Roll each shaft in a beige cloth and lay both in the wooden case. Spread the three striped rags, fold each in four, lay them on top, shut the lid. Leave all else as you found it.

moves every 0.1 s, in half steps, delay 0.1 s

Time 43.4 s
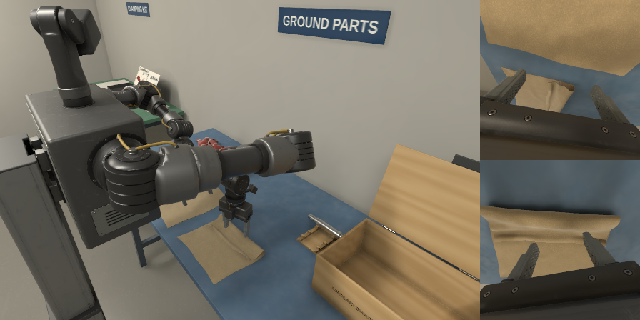C529 R496684450500600500581500441075e534584413 L457681493526590466579500561110e400591557

R495510515500538500500
R493512515500530500500
R493516515500518500500
R496522509500508500500
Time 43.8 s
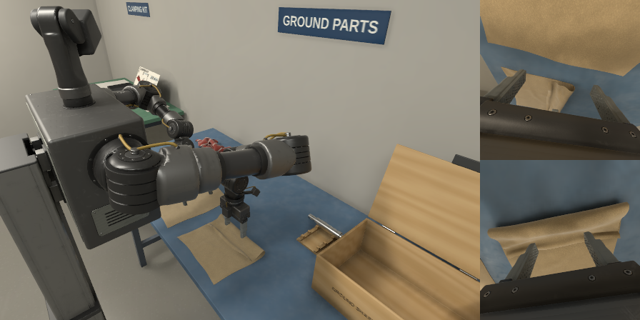C529 R495686453500600500564500423079e532588415 L457681493526590466579500561110e400591557

R499524504
R500520500
R500514500
hold
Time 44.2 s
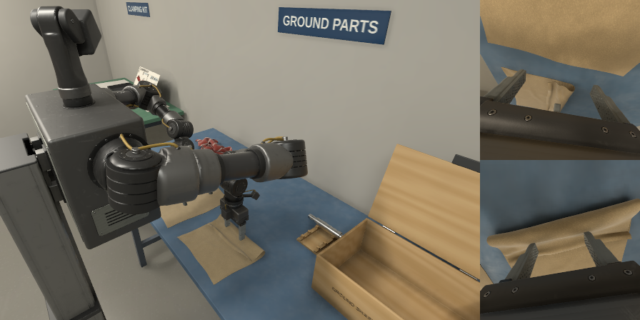C529 R494690454499600499561500420079e531591416 L457681493526590466579500561110e400591557

hold
hold
R509500506
R518498511
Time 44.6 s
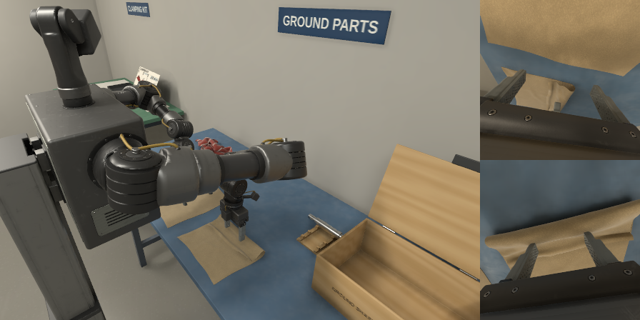C529 R494691454500600500561500421079e531592416 L457681493526590466579500561110e400591557

R523498516
R523500518
R523500518
R522500516
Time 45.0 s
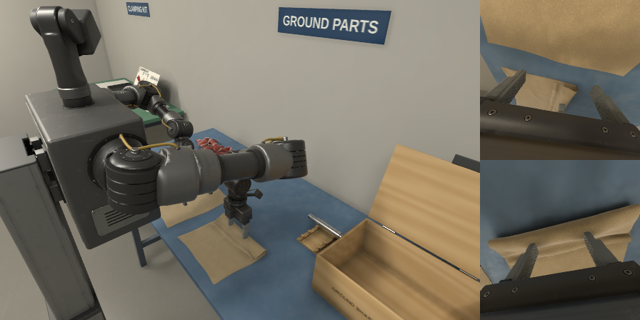C529 R498691457500600500561500421079e531591416 L457681493526590466579500561110e400591557

R514502511
hold
hold
hold
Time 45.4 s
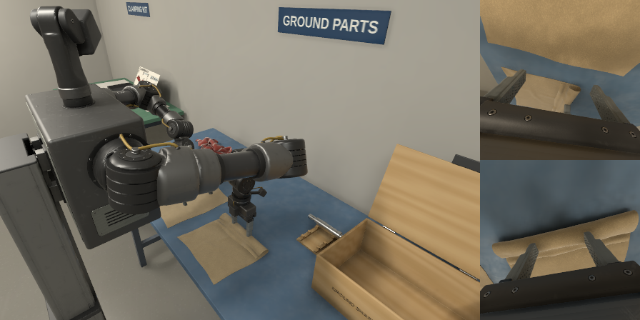C529 R501691459499600500561500421079e531590417 L457681493526590466579500561110e400591557

R509500506
R518500513
R523502518
R521502518e497492508
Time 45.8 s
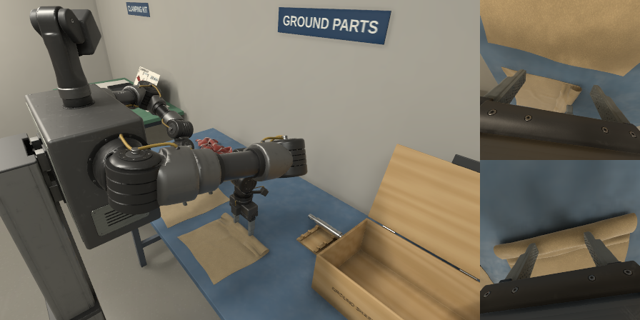C529 R503691461499600500561500421079e531590417 L457681493526590466579500561110e400591557

R522502516
R522504516
R514502511
R505500505502500498500
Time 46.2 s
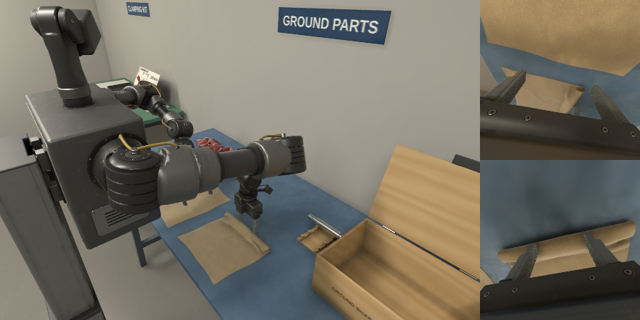C529 R507691464499600499561500421079e530589418 L457681493526590466579500561110e400591557

hold
R500500500
hold
hold
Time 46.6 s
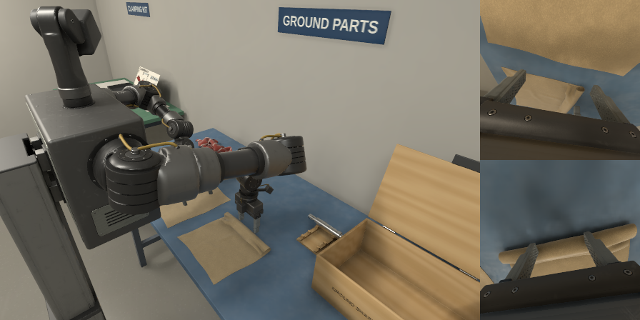C529 R508691465500600500561500421079e530589418 L457681493526590466579500561110e400591557

R500502500
R494502497
R488500490
R480496484
R479498482
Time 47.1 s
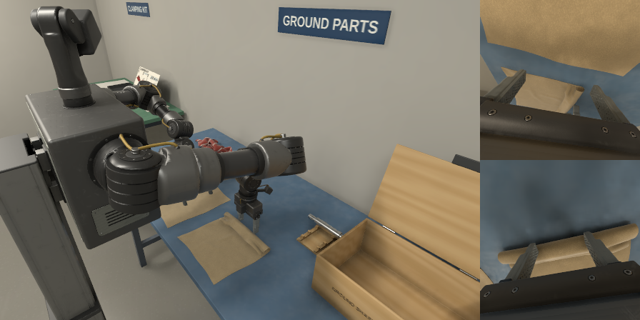C529 R507691464500600500561500421079e530590418 L457681493526590466579500561110e400591557

R477500482
R477502482
R477504482
R479504482
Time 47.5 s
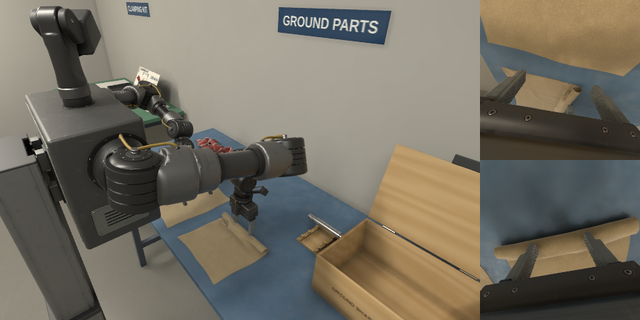C529 R502691461500600500561500421079e531590417 L457681493526590466579500561110e400591557

R482504485
hold
hold
hold
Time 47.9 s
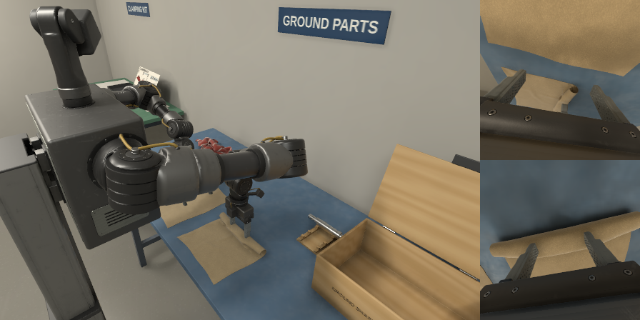C529 R499691458500600500561500421079e531591416 L457681493526590466579500561110e400591557

R491504492
R482504485
R477504482
R477508482
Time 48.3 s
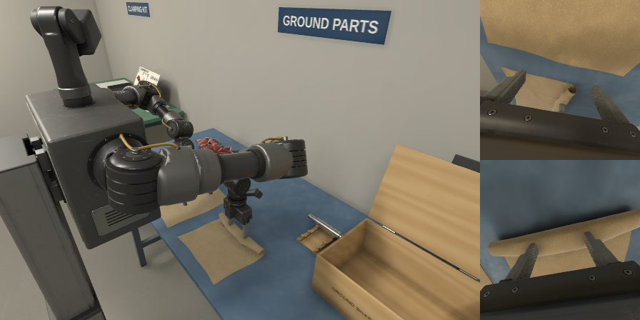C529 R497691456500600501561500421079e531591416 L457681493526590466579500561110e400591557

R479510482
R481512482 L500500500
R488512490
hold
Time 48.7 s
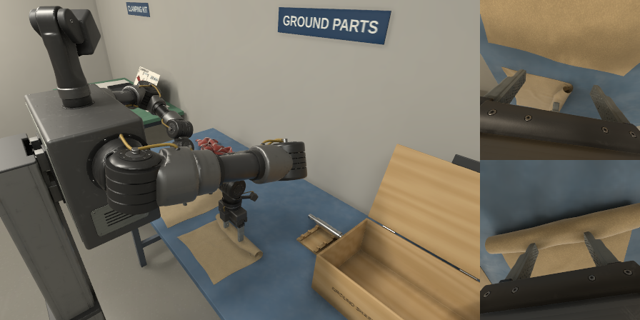C529 R492691453500600501561501421079e531592416 L457681493526590466579500561110e400591557

hold
hold
hold
hold
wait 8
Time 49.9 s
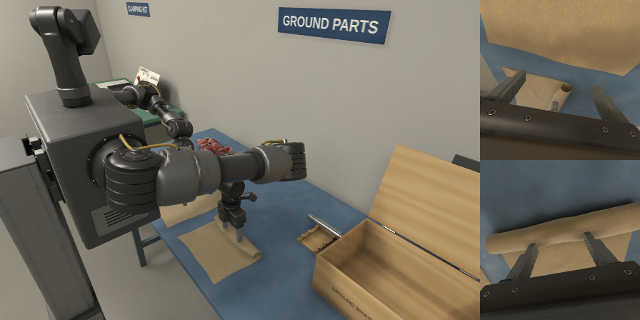C529 R492691453500600501561501421079e531593416 L457681493526590466579500561110e400591557

hold
hold
hold
hold
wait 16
